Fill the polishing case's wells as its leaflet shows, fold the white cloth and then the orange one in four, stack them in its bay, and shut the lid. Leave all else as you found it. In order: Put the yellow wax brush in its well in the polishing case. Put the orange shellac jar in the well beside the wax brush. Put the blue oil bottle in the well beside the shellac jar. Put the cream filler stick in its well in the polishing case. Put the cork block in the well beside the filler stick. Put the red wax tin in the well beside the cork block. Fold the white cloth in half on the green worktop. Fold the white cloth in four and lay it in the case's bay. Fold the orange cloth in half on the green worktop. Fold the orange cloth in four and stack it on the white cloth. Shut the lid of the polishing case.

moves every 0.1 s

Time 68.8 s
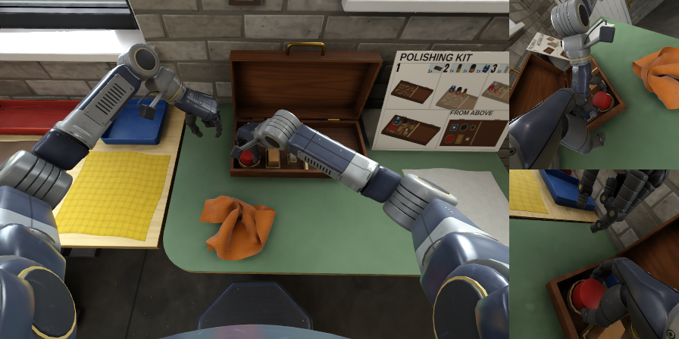C559 R494654358500600500444500583051t514514624i524580625m506580625r490543556l478542551e575605294 L465631358500600500400500501018t515477624i515430626m506456574r490460566l479461560e404589294 E500559

R500511499
R500508498t502515498m501492498
hold
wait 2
Rt501508499i499496500m500496499 Lt500508500i500493499
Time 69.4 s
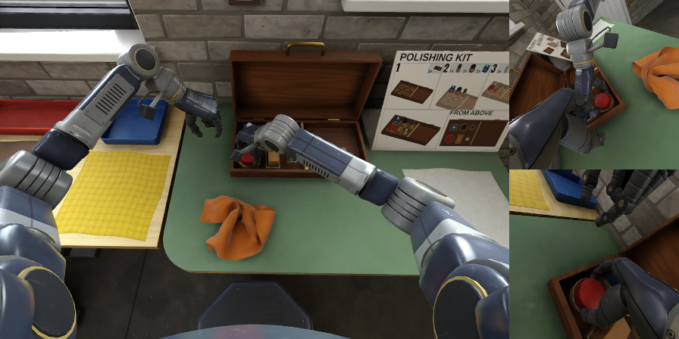C559 R494657358500600500444500583051t515514624i524580625m507580625r490543556l478542551e574606293 L465631358500600500400500501018t515477624i515430626m506456574r490460566l479461560e404589294 E500559

Rt499500500i499500500m499500500 Lt500516500i500484499
Rt500499500i500502500m500501500
R501501499t500497500i500503500m500503500
Rt500496500i500504500m501504500
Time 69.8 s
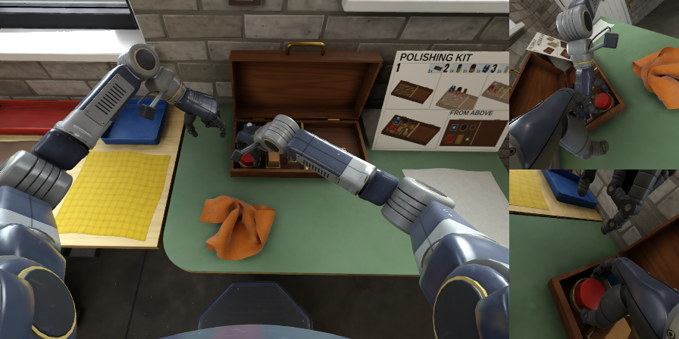C559 R494657358500600500444500583055t514512624i524582625m506582625r490543556l478542551e574606293 L465631358500600500400500501041t515491624i515414625m506456574r490460566l479461560e404589294 E500559

Rt500492500i500507500m500507500r500499502l500499501
Rt501493500i500507500m500507500r500496503l501498505
Rr500499505l500499503
Rr500499503l501499505
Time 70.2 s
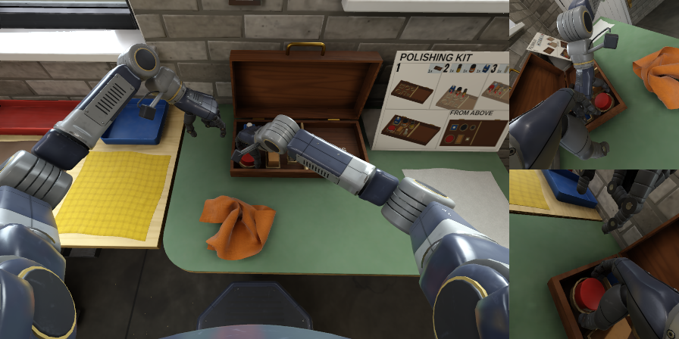C559 R494657358500600500444501583070t515504624i524590625m507589625r490540559l478540555e574606293 L465631358500600500400500501043t515493624i515414625m506456574r490460566l479461560e404589294 E500559

R500499499r500501505l501499504
hold
Rr500501503l500500502
R501493499r500500502l500500501e502495504
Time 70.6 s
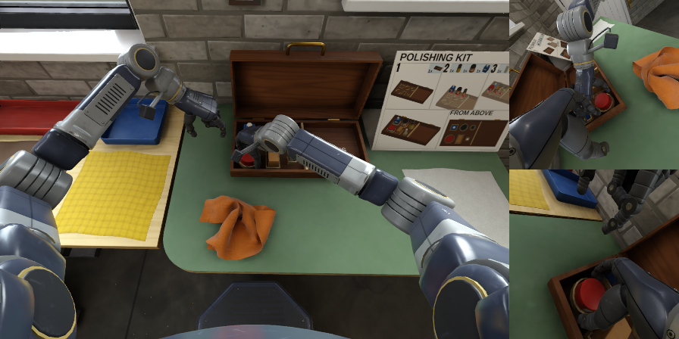C559 R494657358500600500444500583072t515503624i524590625m507590625r490541564l479539559e574606293 L465631358500600500400500501043t515493624i515414625m506456574r490460566l479461560e404589294 E500559

R501483499
R504472498r500499501 L505500495
R510463497r500499501 L514501488
R522463496500498500500 L524502479500499500500
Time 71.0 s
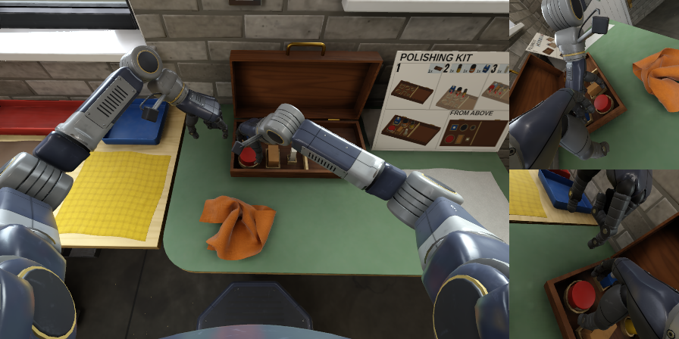C559 R496646357500600500445500583072t515503624i524590625m507590625r490540566l479539559e578603294 L468632356500600500400500501043t515493624i515414625m506456574r490460566l479461560e405590294 E500559

R536471493500493500500e530490492 L533503472e501509495
R546483491500489500500e537491483 L539503468500499500500e503509496
R550492491500486500500 L542504466500499500500e506510497
R550497491500483500500 L542504465500498500500
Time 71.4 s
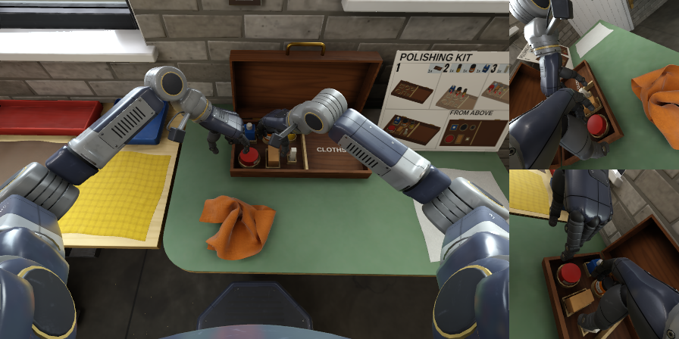C559 R514638355500600500433500574072t515503624i524590625m507590625r490540566l479539559e592599287 L484633343500600500400500499043t515493624i515414625m506456574r490460566l479461560e406594292 E500559

R549498491499482500500 L542504464
R547498491499482500500 L542504464500498500500
R546498492500482500500 L541504465
R546498492500482500500 L541504466500498499500e517506506
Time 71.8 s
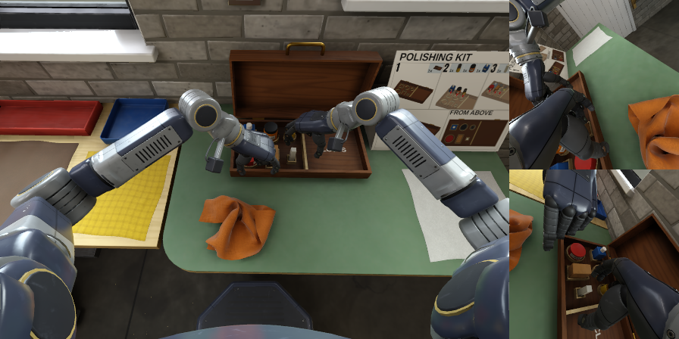C559 R535637351500600500415500553072t515503624i524590625m507590625r490540566l479539559e602598277 L502635329499600500400499496043t515493624i515414625m506456574r490460566l479461560e411599292 E500559

R548498491500482500500 L541504465500498499500
R548499491500483499500 L541504465500498500500
R549498491500484499500e511490492 L541504465500498500500
R548500491500486500500e511489494 L541504465
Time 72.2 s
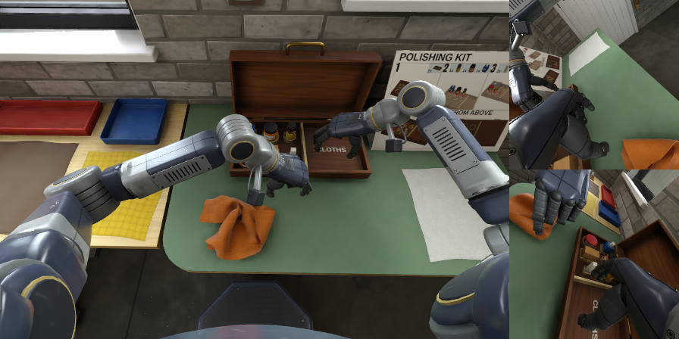C559 R556637348500600500405500530072t515503624i524590625m507590625r490540566l479539559e608595271 L521637314500600500400499493043t515493624i515414625m506456574r490460566l479461560e421601296 E500559

R545503491500489500500 L541504465500498499500
R536507493500493499500 L541505465
R522511495 L541504465500498500500
R510510497 L539504466
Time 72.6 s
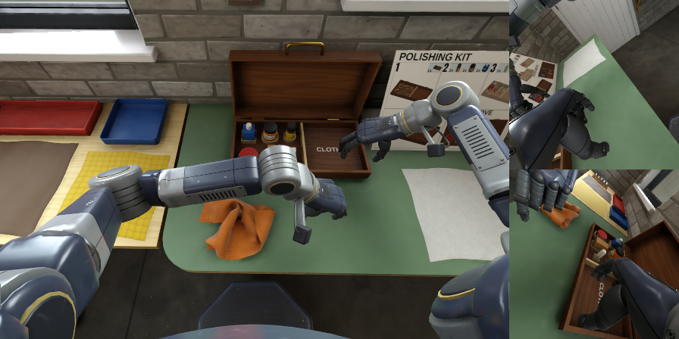C559 R572640345500600500402500520072t515503624i524590625m507590625r490540566l479539559e610593268 L539639299499600500400499491043t515493624i515414625m506456574r490460566l479461560e437604299 E500559

R502505498 L537504468501499499500e538499503
L531503472501499499500
L523502479
R499499499 L513501488
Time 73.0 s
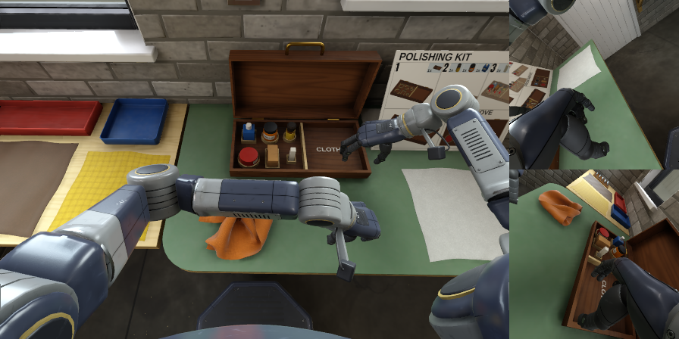C559 R573641345500600500402500520072t515503624i524590625m507590625r490540566l479539559e609594268 L553641287499600500401499490043t515493624i515414625m506456574r490460566l479461560e452603299 E500559

L505500495
L500499499
hold
hold
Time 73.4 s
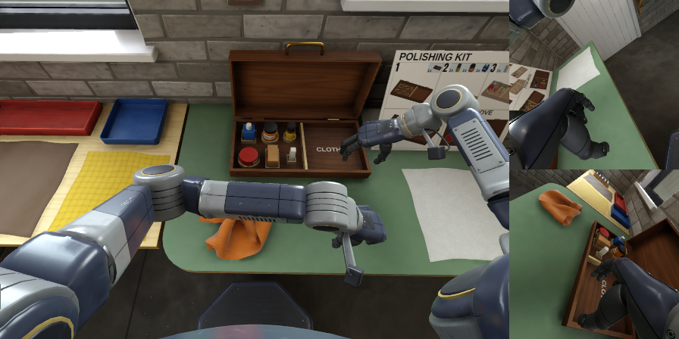C559 R573641345500600500402500520072t515503624i524590625m507590625r490540566l479539559e610594268 L555641286500600500401500489043t515493624i515414625m506456574r490460566l479461560e454603299 E500559

R499499499
hold
R498499499 L498500499
hold
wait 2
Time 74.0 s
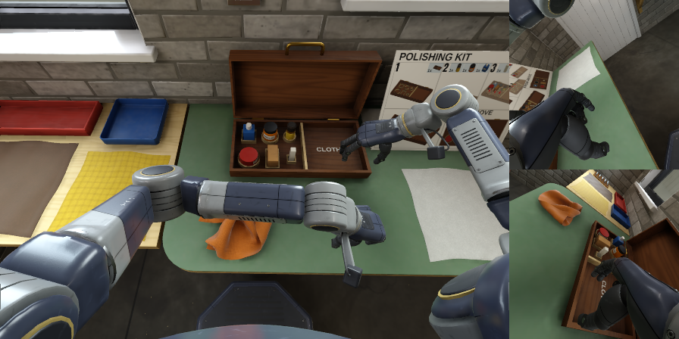C559 R572641345500600500402500520072t515503624i524590625m507590625r490540566l479539559e610594268 L555641286500600500401500490043t515493624i515414625m506456574r490460566l479461560e453603299 E500559

hold
Lt500502500i501497501m500501504
Lt500508500i503490501m499496522
Lt500515500i505488501m499472543
Lt500516499i506489500m501448543
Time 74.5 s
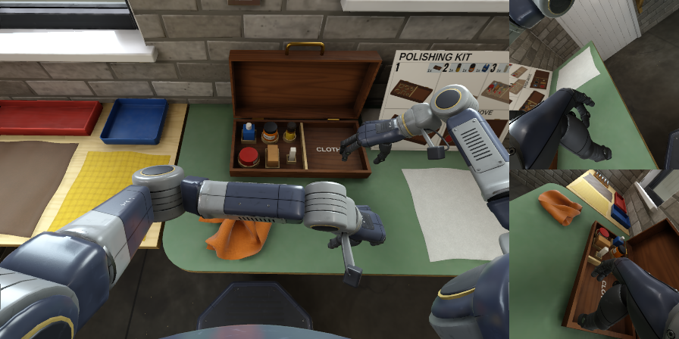C559 R572641345500600500402500520072t515503624i524590625m507590625r490540566l479539559e610594268 L555641286500600500401500490068t515505625i520401626m505442611r490460566l479461560e453603299 E500559

Lt500511498i502491498m501449525
Li503495498m501465506
Li502496499m501483500
hold
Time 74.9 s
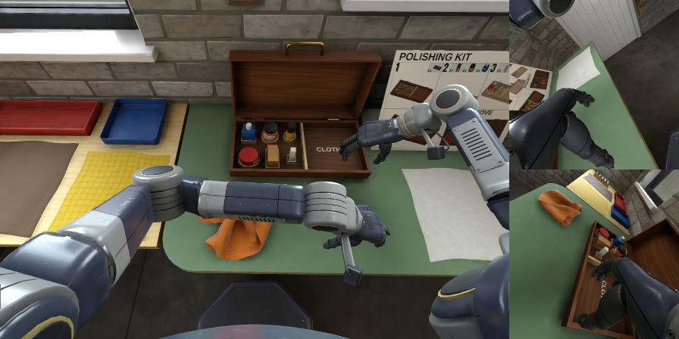C559 R572641345500600500402500520072t515503624i524590625m507590625r490540566l479539559e609594268 L555641286500600500401500490096t515512623i523394624m507395625r490460566l479461560e453603299 E500559

hold
hold
B499495500
B498486500
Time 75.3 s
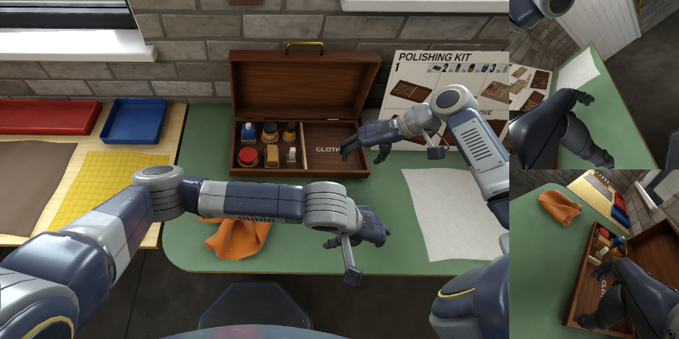C559 R573641345501600500402501520072t515503624i524590625m507590625r490540566l479539559e610594268 L555641286500600500401500490096t515512623i523394624m507393625r490460566l479461560e454603299 E500559

B498476500
R503500499 B497468500
B496460500
B495454500
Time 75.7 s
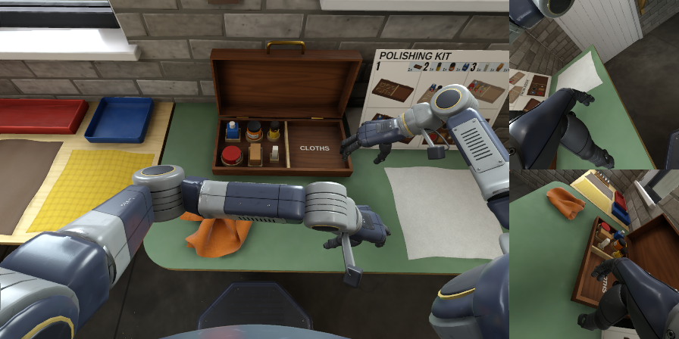C559 R573641345500600500402500520072t515503624i524590625m507590625r490540566l479539559e607594268 L555641286500600500401500490096t515512623i523394624m507393625r490460566l479461560e451603299 E500559

B494449499
B493445499
B493441500
B494440500
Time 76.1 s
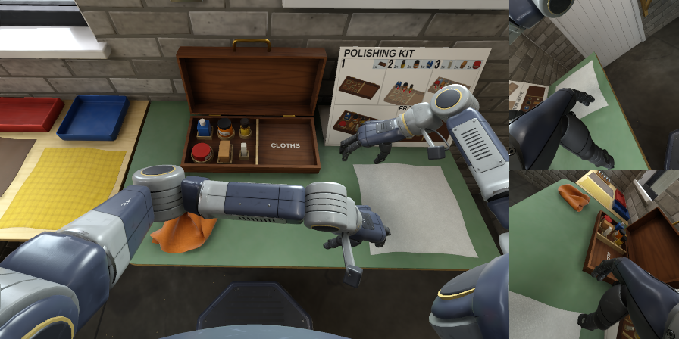C559 R573641345500600500402500520072t515503624i524590625m507590625r490540566l479539559e607594269 L555641286500600500401500490096t515512623i523394624m507393625r490460566l479461560e450603300 E500559

B494440500
B493441500
R497499499500499500500 B493444500
B494449499
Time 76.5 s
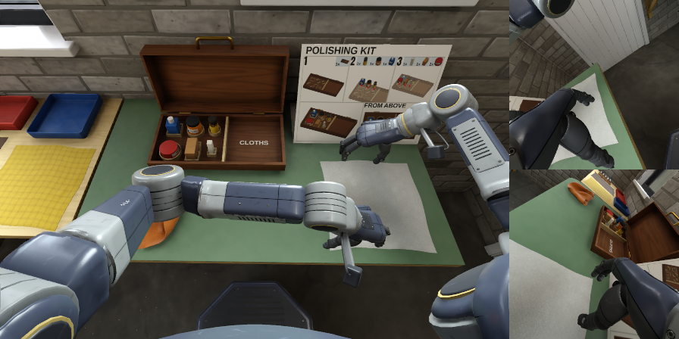C559 R572641345500600500402500519072t515503624i524590625m507590625r490540566l479539559e606594269 L554641286500600500401500490096t515512623i523394624m507393625r490460566l479461560e450603299 E500559

R498498499500500500500 B495454499
B496461500
B497468500
R498499499 B498476500
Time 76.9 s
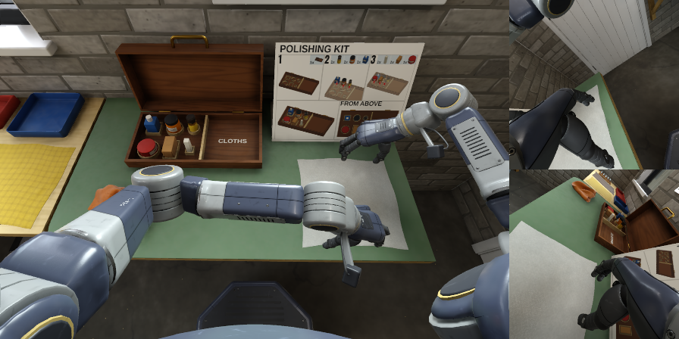C559 R572641345500600500402500519072t515503624i524590625m507590625r490540566l479539559e607594269 L554641286500600500401500490096t515512623i523394624m507393625r490460566l479461560e450604299 E500559

L497499499 B498485500
hold
hold
hold
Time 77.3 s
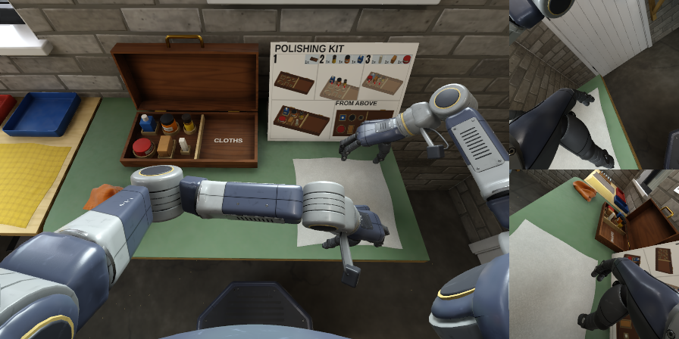C559 R572641345500600500402500519072t515503624i524590625m507590625r490540566l479539559e609594269 L554641286500600500401500490096t515512623i523394624m507393625r490460566l479461560e453604299 E500559

hold
hold
hold
hold
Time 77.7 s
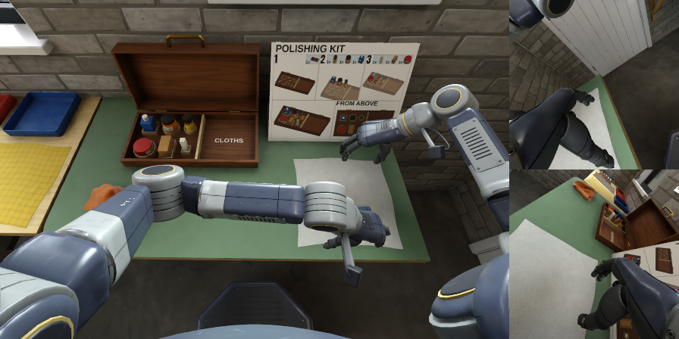C559 R572641345500600500402500519072t515503624i524590625m507590625r490540566l479539559e609594268 L555641286500600500401500490096t515512623i523394624m507393625r490460566l479461560e453603299 E500559

hold
hold
hold
hold
hold
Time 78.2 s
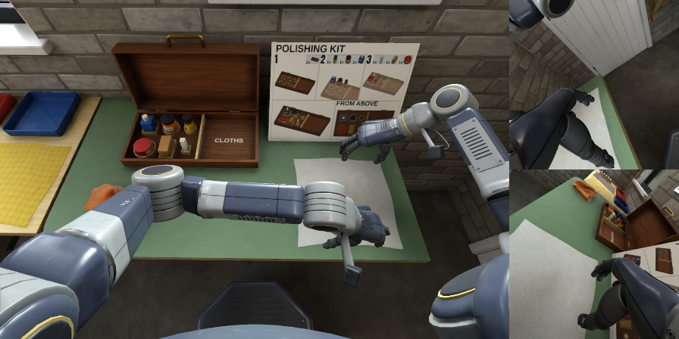C559 R572641345500600500402500519072t515503624i524590625m507590625r490540566l479539559e609594268 L555641286500600500401500490096t515512623i523394624m507393625r490460566l479461560e453604299 E500559

hold
hold
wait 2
R496504504t500502500i500498500m500499500 L503504504t500489502i500509501m500506500
R492510509t500507500i500496500m500497500r500500499 L508510509t500483502i500515501m500512500
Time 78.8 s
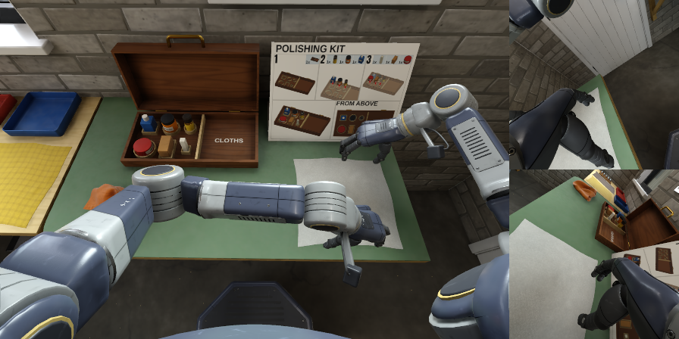C559 R572642346500600500402500519071t515504624i524590625m507590625r490540566l479539559e609594269 L555642287500600500401500490096t515510623i523397625m507395625r490460566l479461560e453603299 E500559

R488517514t500504500r499500500 L512516515t500484501i500513500m500512500
R487521517t500505500i500496500m500497500 L514521518t500490500i500510500m500512500
R488524515t500499500i500499500m500499500r500500501 L513524516t500496500m500505500
R490524511 L510524512m500505500
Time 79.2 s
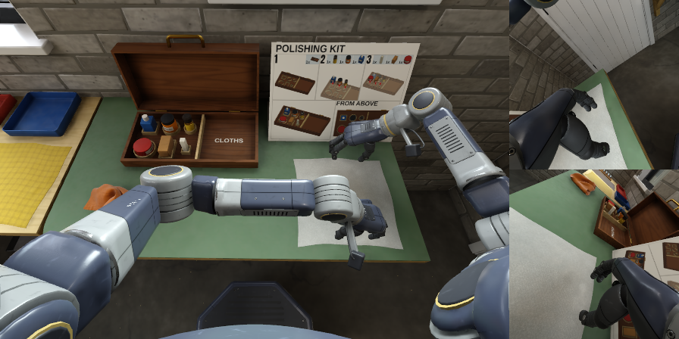C559 R567651353500600499402500519062t515509624i524585625m507587625r490540566l478539559e604596276 L561651294500600500401500490067t515493625i523413625m507410625r490460566l479461560e458603298 E500559

R494520506i500501500 L505521507t500497500m500501500
R497515502 L502516502t500492500i500502500m500502500r500500499l500500499
R498508500 L500508500t500500499i500501500r500500501l500501500
L499502499t500503500i501500500m500502500
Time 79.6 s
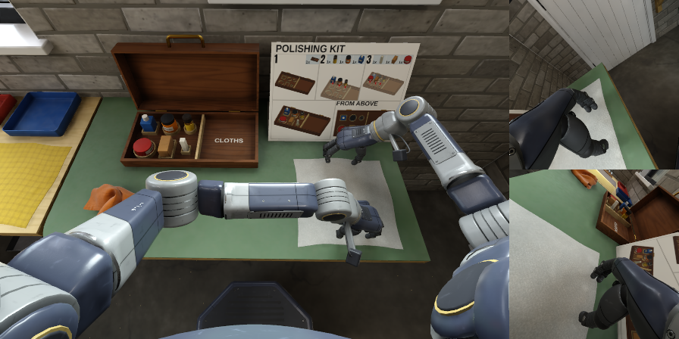C559 R565658355500600500402500519064t515507624i524586625m507587625r490540566l478539559e601598278 L563658296500600500401500490060t515488625i523415626m507412625r490460565l478461559e459605297 E500559

L499500499500499500500
L499499499t500502500i500499500
hold
hold
hold
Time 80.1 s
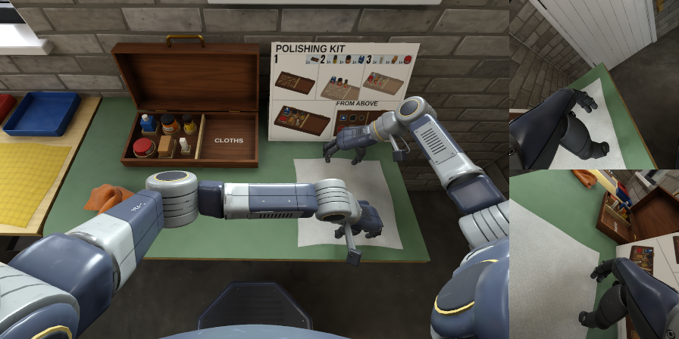C559 R565658355500600500402500519064t515507624i524586625m507587625r490540566l478539559e601598278 L563658297500600500401500489064t515493624i523414626m507413625r490460566l478462560e459605297 E500559

R499505498t500506500i500494500m500495500e500498502 L499506499t500495500i500504500m500505500
R499511498 L499512499
R499513498i500495500m500495500 L499514498t500495500i500505500m500505500
R499512498t500504500i500495500m500495500 L499512499t500496500i500505500m500505500
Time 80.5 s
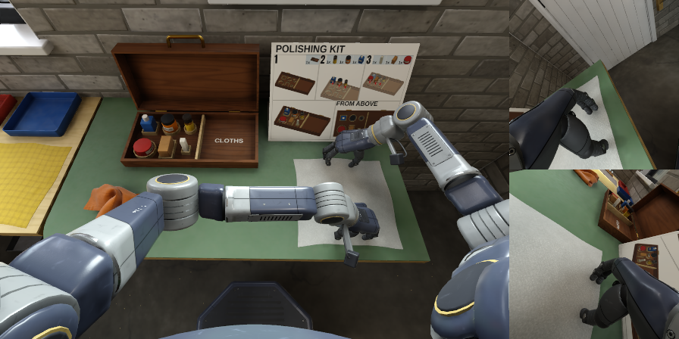C559 R565662355500600500402500519054t515512624i524580625m507582625r490540566l478539559e600599278 L563662297500600500401500489055t515488624i523418626m507418625r490460566l478462560e459606295 E500559

R499507499t500504500i500495500m500495500 L498507499t500496500i500505500m500505500
Ri500495500 Lt500496500i500505500m500505500
Rt500505500i500495500m500496500 Lt500496500i500505500m500505500
Ri500495500m500496500 Lt501496500i500505500m500505500
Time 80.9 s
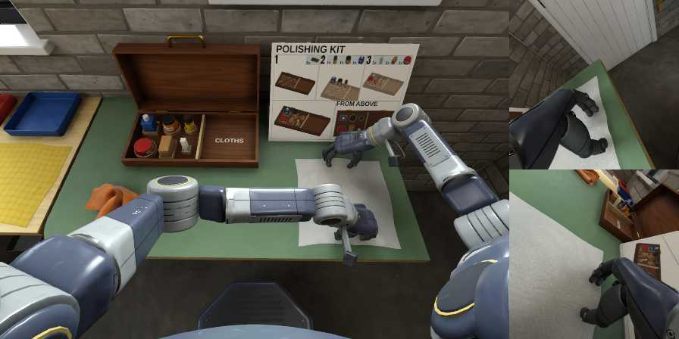C559 R566663355500600500402500519047t516514624i524575625m507577625r490540566l478539559e600599279 L563663297500600500401500489048t515486624i523423626m507424625r490460566l478462560e460607296 E500559

Ri500496500m500496500 Lt500495500i500505500m500505500
Rt499505500i500496500m500496500 Li500505500m500505500
Rt499505500i500496500m500496501 Lt500495500i500505500m500505500
Rt499505500i500496500m500496501 L498505499t500495500i500505500m500505500
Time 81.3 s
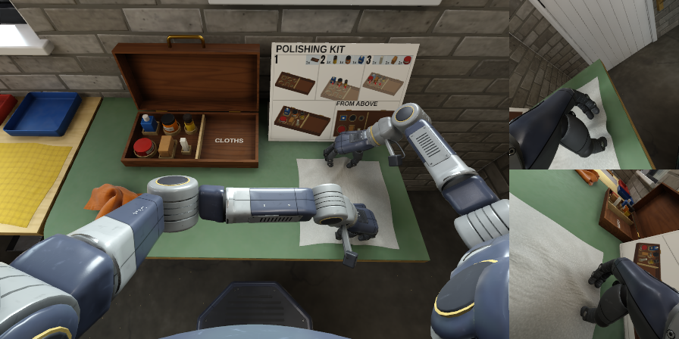C559 R566663355500600500402500519041t516515624i524571625m507572625r490540566l478539559e600599279 L563663297500600500401500489040t514484624i523427626m506430625r490460566l478462560e460607296 E500559

Rt499500500i500496500m500496500 Lt501495500i500506500m500505500e500499502
Ri500495500m500495500 Lt501495500i500506500m500505500
Rm500496500 Lt501494500i500506500m500506500
Ri500495500m500496500 L498505499t500494500i500506500m500506500
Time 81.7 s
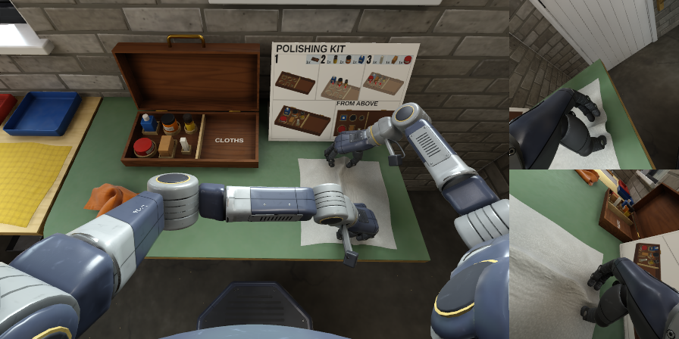C559 R566663355500600500402500519036t516516624i524566625m507567625r490540566l478539559e600599279 L564663297500600500401500489032t515481625i523433626m506436626r490460566l478462560e460606296 E500559

Ri500495500m500496500 Lt500494500i500506500m500506500
Ri500495500m500496500 L498504499500501500500t500493500i501506500m500506500
Ri500495500m500496500 Lt500493500i501506500m500506500
R501503498i500495500m500496500 Lt500493500i500506500m500506500
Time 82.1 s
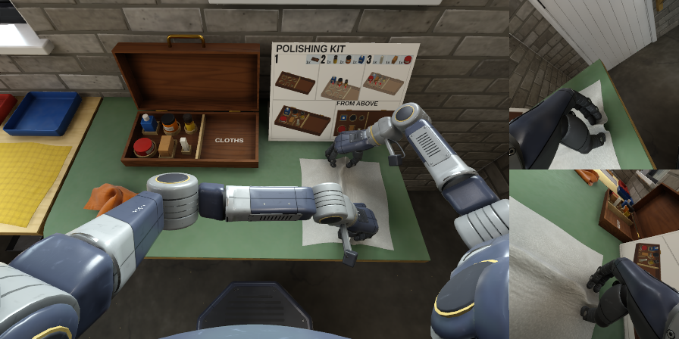C559 R565663355500600500402500519031t516515624i524560625m507562625r490540566l478539559e600599279 L563663297501600500401501489020t515476625i524440626m507443626r490460566l478462560e460606297 E500559

Ri500495500m500496500 L499504498t500492499i500507499m500506499
Ri500495500m500496500 Lt500492499i500507499m500507499
Ri500495500m500496500 L499503498t501492500i500506500m500506500
R500502499i500495500m500496500 Lt501494500i500505500m500505500
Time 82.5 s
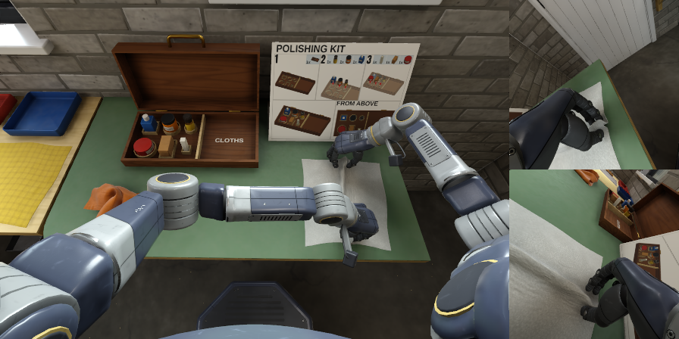C559 R566663355500600500402500519024t516516624i524554625m507557625r490540566l478539559e600599279 L563663297500600500401500489005t514469625i524448626m507451626r490460566l478462560e460606296 E500559

Ri500495500m500496501 Lt501494500i500505499
Ri500495499m500496500 Lt501496499i500503499
Ri500495499m500495500 L498503499t502483495i498507497m499507496r500500498l501499499
R500501498m500495500 L498502499t503471489i496512495m498513492r500500497l501499497
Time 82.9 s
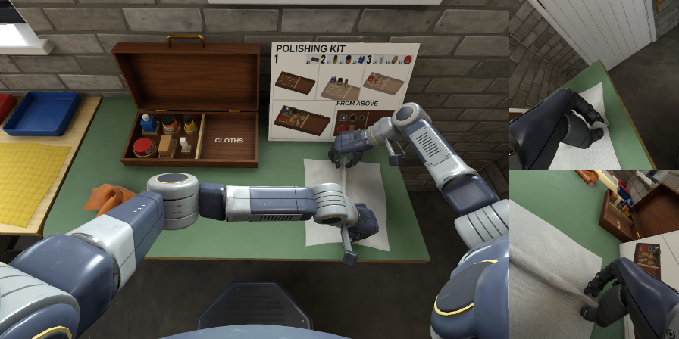C559 R565663355500600500402500519018t515516624i524548625m507551625r490540566l478539559e600599279 L563663297500600500401500489000t514467625i524452625m507452626r490460566l479461559e459606296 E500559

Rm500496501 Lt505463483i494516492m497517489
Rt501518498i498496499m499496498r500500499 Lr500500497l501500497
Rt502532493i496490496m498491494r500500497l500500497 Li494512494r500500497
Rt503539487i494485493m498486491l501500497 Li495513493l500500498
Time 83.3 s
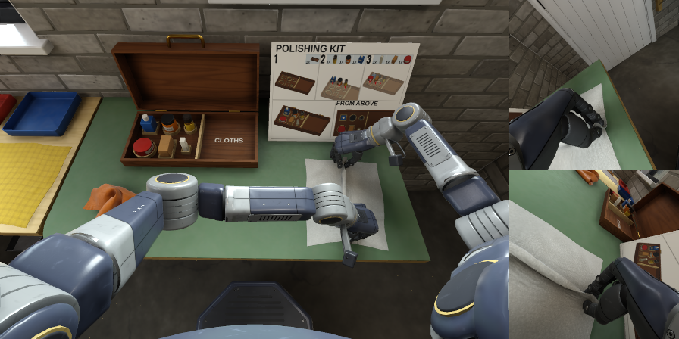C559 R565663355500600500402500519000t516529623i523543623m506544623r490540565l478539558e600599278 L563663297500600500401501489000t513465624i523454624m506452626r491460562l480461556e459606296 E500559

Rt502531488m498487493r500500497 Li495514493r499500497l500500498
Rt503532488r500500497l501501498 Ll500500498
Rt503532487r500500497l501500498 Lr500499497l500499498
R500500499t502532487r500500497l500500498 L499501499l500499498
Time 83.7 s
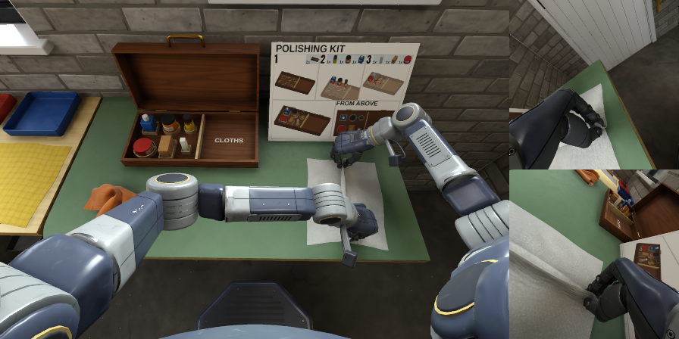C559 R565663355500600500402500519000t517530624i523545624m506543623r490540561l479540555e600599278 L563663297501600500401501489000t513465624i523454624m506452626r490460559l479460553e459606296 E500559

R501494499t502532487r500500497l500500498 L500494499r500499498
R501484499l500500498 L500485499l500499499
R502473499r500501498l500501498 L502473499r499499499l500499499
R503465498m498488492r500501498e511487500 L503465499
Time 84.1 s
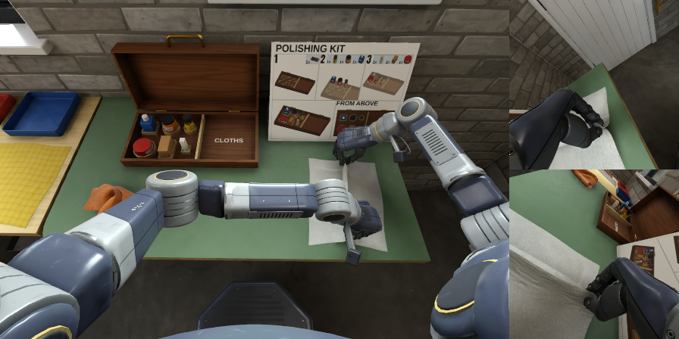C559 R566657354500600500402500519000t517531624i523546624m506543624r490540558l479540553e602598277 L564657297500600500401500489000t513465624i523454624m506452626r490459557l478459552e459604297 E500559

R503460498l500501499e512484501 L504461498r500499499
R504459498r499501499l500501499e510484502 L504460499r500499499
R503461499e508485503 L503461500
R503466499t502531486r500501499e507486503 L503465499
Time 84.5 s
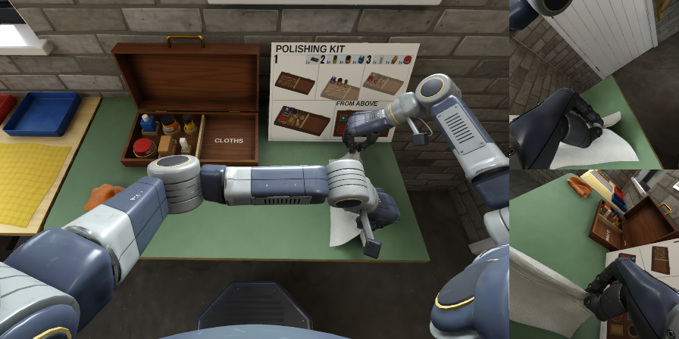C559 R568640354500600500402500519000t517532624i523546624m506543623r490541557l478542551e607591277 L566640297500600500401500489000t513465624i523454624m506452626r490458556l478459551e462598302 E500559

R502473498r500502499 L502473499
R501480498 L501480499
R500489499 L500489499
hold
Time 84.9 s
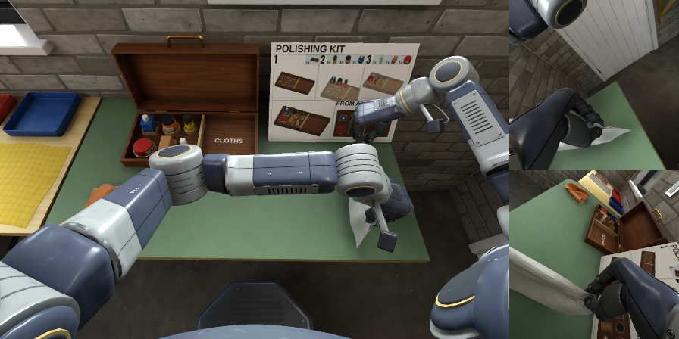C559 R569631354500600500402500519000t517532623i523546624m506543623r490543556l478542551e609588277 L567631297500600500401500489000t513465624i523454624m506452626r490457556l478459551e464594304 E500559

hold
hold
hold
hold
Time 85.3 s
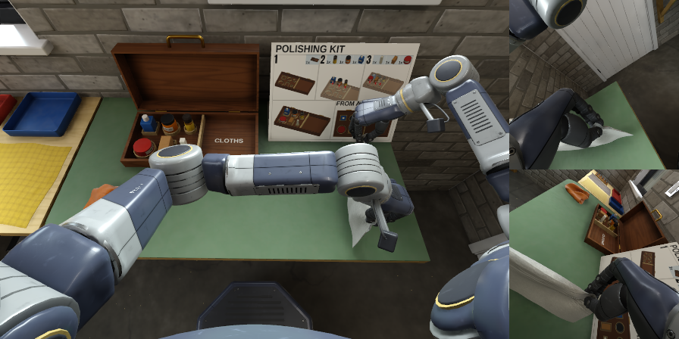C559 R569631354500600500402500519000t517532623i523546624m506543623r490543556l478542551e608588278 L567631297500600500401500489000t513465624i523454624m506452626r490457556l478459551e464594304 E500559

hold
hold
hold
hold
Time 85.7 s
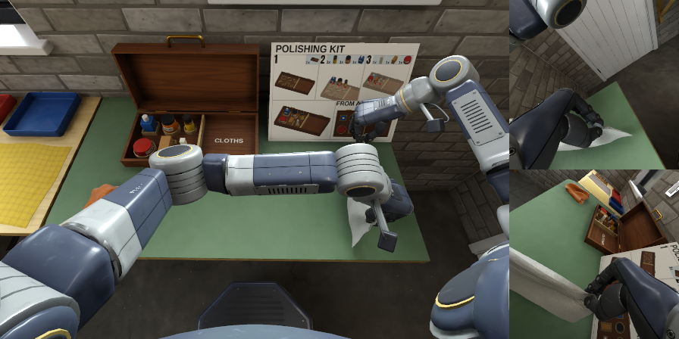C559 R569631354500600500402500519000t517532623i523546624m506543623r490543556l478542551e608588278 L567631297500600500401500489000t513465624i523454624m506452626r490457556l478459551e464594304 E500559

hold
hold
hold
hold
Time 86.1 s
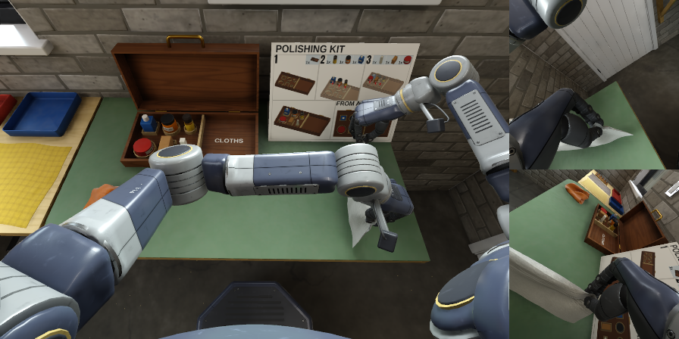C559 R569631354500600500402500519000t517532623i523546624m506543623r490543556l478542551e608588278 L567631297500600500401500489000t513465624i523454624m506452626r490457556l478459551e464594304 E500559

hold
R492504499 L492505499
R484511499 L484511500
R476517500 L476517500e477512498
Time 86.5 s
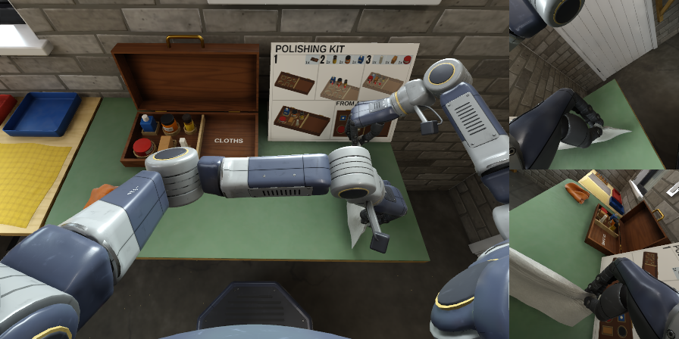C559 R566634354500600500402500519000t517532623i523546624m506543623r490543556l478542551e607589278 L563634297500600500401500490000t513465624i523454624m506452626r490457556l478459551e460596303 E500559

R471521500 L471521500e472514496
R467524500 L468525500e468518491
R466526500 L466527501e466518488
R465527501 L465527501
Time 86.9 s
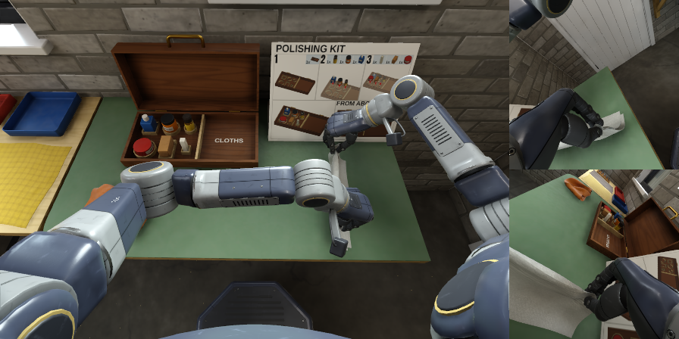C559 R553644354500600500402500519000t517532623i523546624m506543623r490543556l478542551e602595280 L550644297501600500401501489000t513465624i523454624m506452626r490457556l478459551e447603300 E500559

R465527501 L465526501500500501500
R464526500e484509510 L464526500
R464523500e485507511 L464524500
R466518500e484506511 L466519500
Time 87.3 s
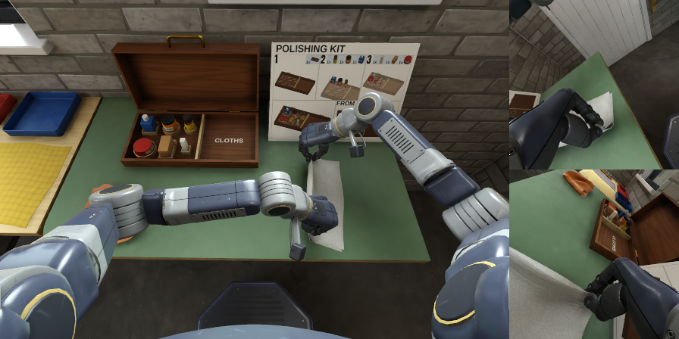C559 R537656355500600500402500519000t517532623i523546624m506543623r490543556l478542551e596599284 L535655298500600500401500489000t513465624i523454624m506452626r490457556l478459551e432610291 E500559

R468514500 L468515501
R475509500 L474510501
R482506500 L481506500
R491502500 L490502499
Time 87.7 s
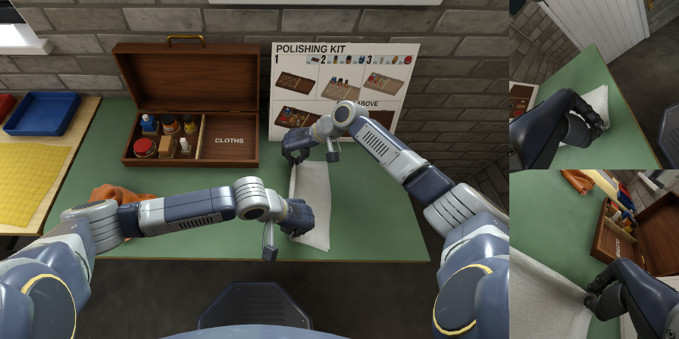C559 R527661355500600500402500519000t517532623i523546624m506543623r490543556l478542551e590601287 L524661298500600500401500489000t513465624i523454624m506452626r490457556l478459551e422612284 E500559

R497500499
hold
hold
hold
